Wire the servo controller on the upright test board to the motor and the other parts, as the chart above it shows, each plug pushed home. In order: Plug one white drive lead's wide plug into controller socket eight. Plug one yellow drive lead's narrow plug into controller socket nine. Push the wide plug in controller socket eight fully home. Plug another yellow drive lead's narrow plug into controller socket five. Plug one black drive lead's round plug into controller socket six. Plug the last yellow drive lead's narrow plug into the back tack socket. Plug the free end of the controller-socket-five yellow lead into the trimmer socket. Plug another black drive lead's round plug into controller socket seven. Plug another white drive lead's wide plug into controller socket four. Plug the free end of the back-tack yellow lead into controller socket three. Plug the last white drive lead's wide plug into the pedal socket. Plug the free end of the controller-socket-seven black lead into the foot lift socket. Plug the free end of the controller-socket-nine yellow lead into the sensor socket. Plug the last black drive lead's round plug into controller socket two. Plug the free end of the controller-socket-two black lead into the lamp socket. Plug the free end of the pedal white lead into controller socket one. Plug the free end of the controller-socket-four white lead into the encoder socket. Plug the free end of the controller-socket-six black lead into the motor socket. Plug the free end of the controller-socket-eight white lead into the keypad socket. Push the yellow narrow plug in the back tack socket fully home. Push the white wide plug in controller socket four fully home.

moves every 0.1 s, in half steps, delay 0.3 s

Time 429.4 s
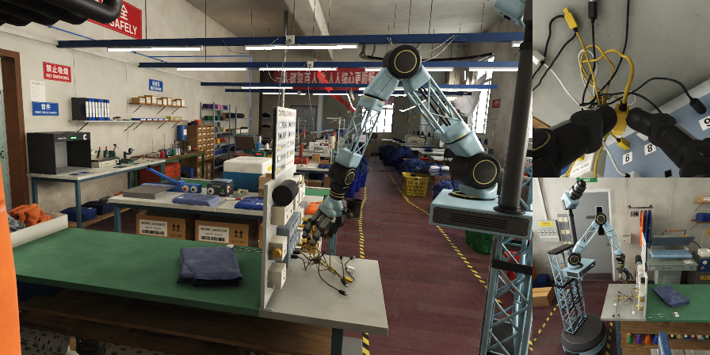C508 R568618639485596524423504436008t500484675i530595676m500515677r470594676e623446611

R481488526498450501500t500519491m500469483e518494566
R482488523498460501500
R482490519500464500500
R483492521500464500500e517502569
R478492520498466501500e516506572
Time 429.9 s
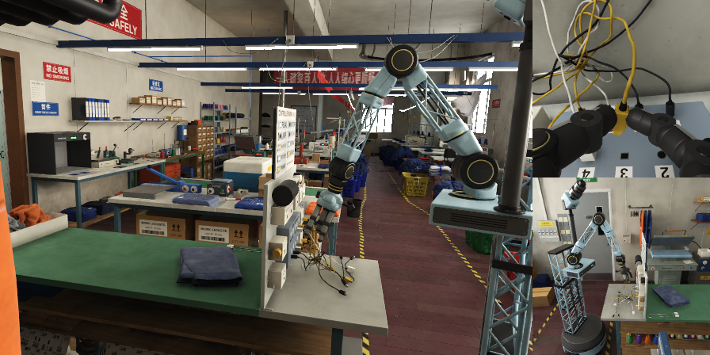C508 R562615646475596513465504407008t500484675i530595676m500515677r470594676e628444629

R469492520498470501500
R465496520498476501500
R465510515498486501500
R467524510
R475534502t500516493i500498501m500473486r500499501
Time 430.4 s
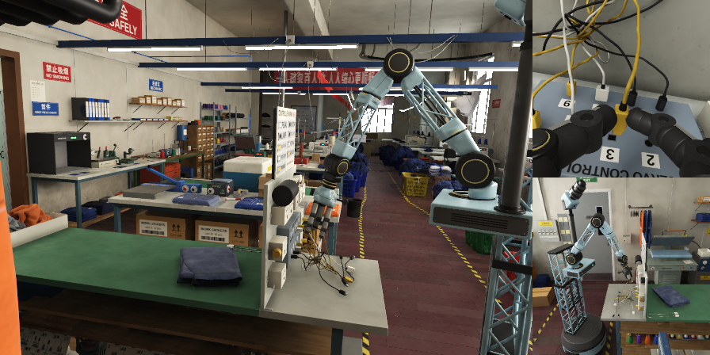C508 R555613651473596505493504400008t500484675i530595676m500515677r470594676e632446649

R482534504t500510496i500497501m500481492r500498502
R491524504501500502500t500507498m500485494r500498501
R495512502i500499500m500486494r500499500
R497504499t500508497i500501500r500501499
hold
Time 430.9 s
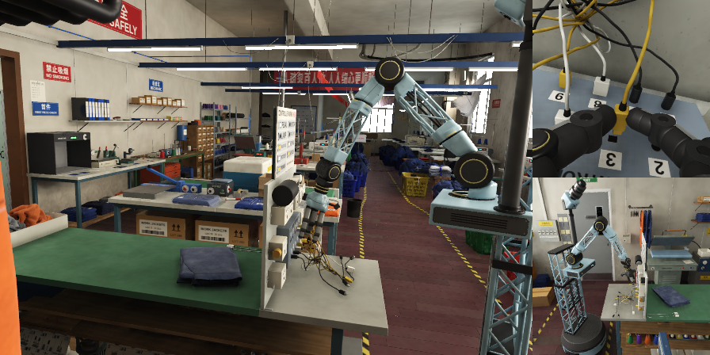C508 R549620653473596504495503400008t500483675i530593677m500515677r470593677e626452652

hold
hold
hold
R496498502
R494498501
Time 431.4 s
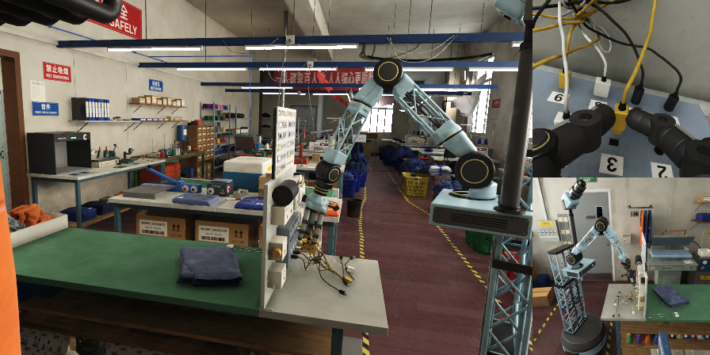C508 R548621653472596505495503400009t500482676i530594677m500514677r470594676e624453651

R492498501
R490498502503502501500
R488498503
R488498499
R490498502
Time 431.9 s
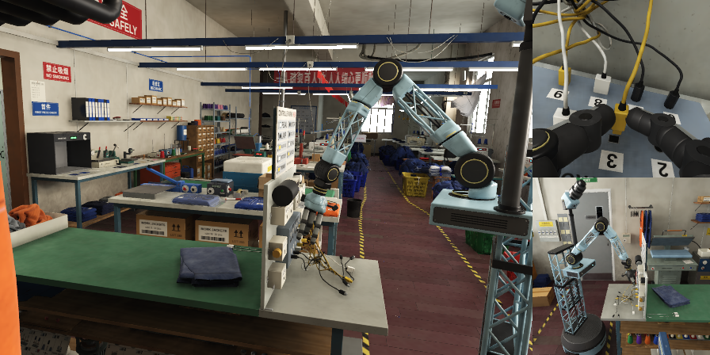C508 R547621653472596505495504400009t500482676i530594677m500514677r470594676e623454650

R491498504
R492500501
R494500501
R494500501
R492500501t500511496i500501499m500484493r500501500
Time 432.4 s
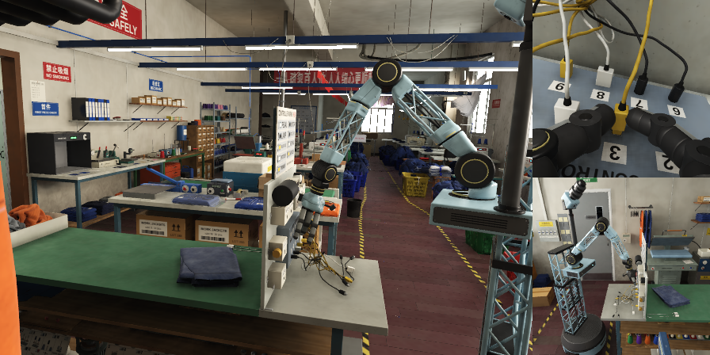C508 R544621654472596506494505400009t500482676i530594677m500514677r470594676e623454650

R490500502t500513495m500481491
R490500502t500515493m500478489
R490500502t500517492m500474487
R488500503t500519491m500471485
R487500501t500520491m500469484
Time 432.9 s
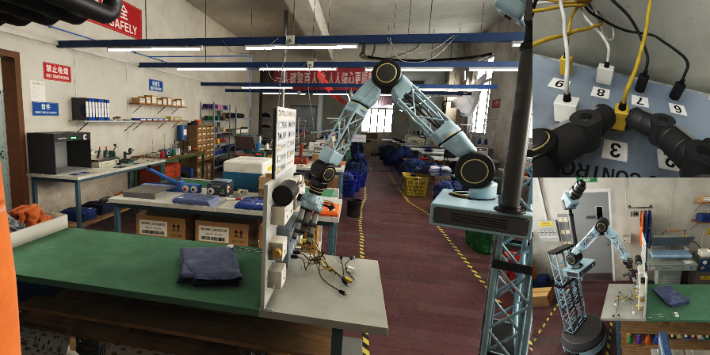C508 R543620654472596506494505400008t500483676i530594676m500514676r470595676e622455652

R500500500500500500500
R499502498
hold
hold
hold
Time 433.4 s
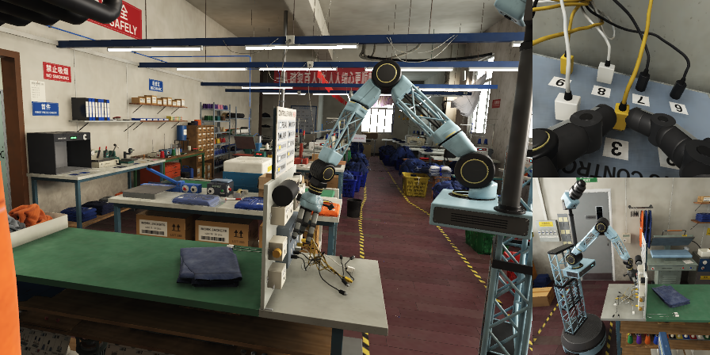C508 R543621654473596506494505400008t500483675i530594676m500514676r470595676e622455652

R498500501
R500500500
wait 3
Rt500517493m500474487
Rt500507497m500488495
Rt500499500m500499500
Rm500501500
hold
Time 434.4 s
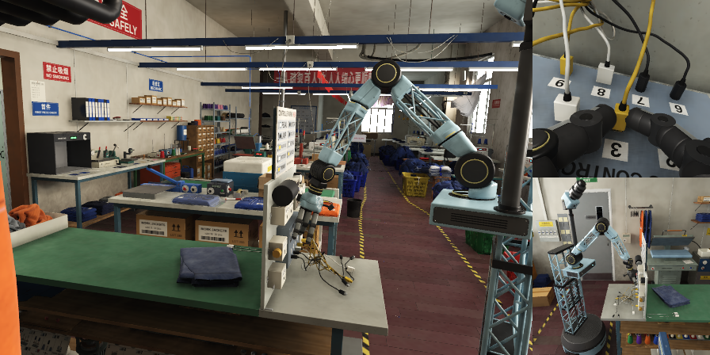C508 R543621654472596506494505400008t500483675i530594676m500514676r470595676e622455652

Rt500500499m500500499
Rt500498500m500501500
Rt500496500m500504500
Rt500496500
Ri500504498r500504498
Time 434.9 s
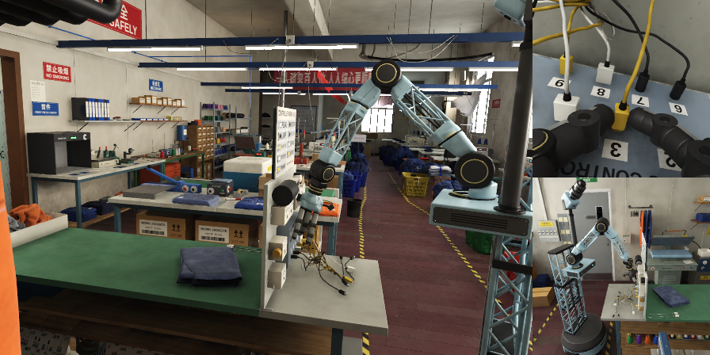C508 R543621654472596506494505400012t500481675i530594676m500517677r470595676e622455652

Rt500498500i500515492m500502501r500516491
R508500499498504501500t500498500i500517491r500517491
R518500496495508504500i500520487m500502501r500516490
R521508497493512505500i500516489r500514490
R517520499493512505500i500511492r500512491
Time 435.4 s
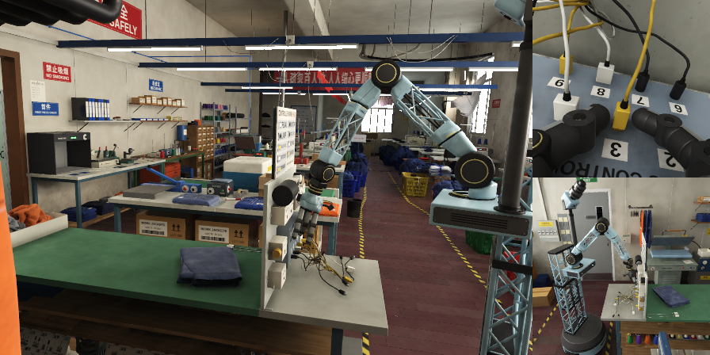C508 R543621654472596506494505400021t500477675i530603672m500521677r470604671e622455651

R509518500i500506495r500508493
R504508500r500504496
R503500501500502500500i500502498
Ri500503497m500499500
Rt500504500m500496500
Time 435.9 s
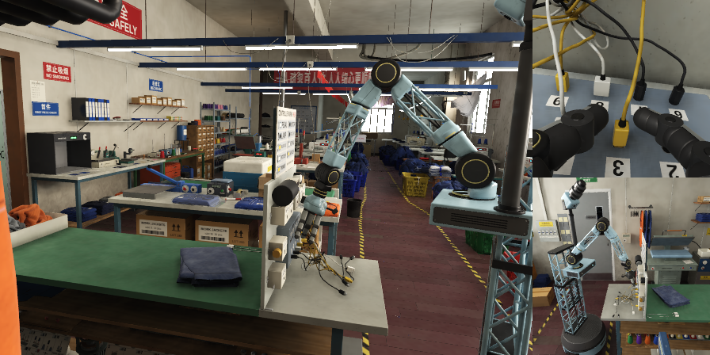C508 R546624654469595504486500401023t500476675i530623658m500522678r470623659e621455648

hold
Rm500496500
Rt500504500m500496500
Rt500504500m500496500
Rt500504500m500495500
